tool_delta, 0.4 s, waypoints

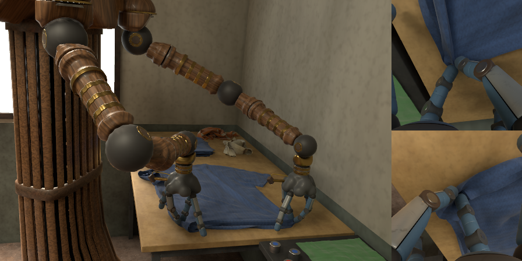R -11 649 1187, 0 100 0, 75 0 66, 0, tips 0 -10 182, 115 0 177, 0 8 183, -122 0 175. L 416 653 1255, -1 100 0, -72 0 69, 0, tips 0 9 181, 116 0 177, 0 -10 180, -125 0 174. Base. Camera 1484, 2 26 97, 100 -7 0

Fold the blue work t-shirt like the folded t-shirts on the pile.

R499498502500500500500t500539471i501500499m500447457r493500495 L499499502500500500500t500482489i500500500m500523486r500500500 B500500500
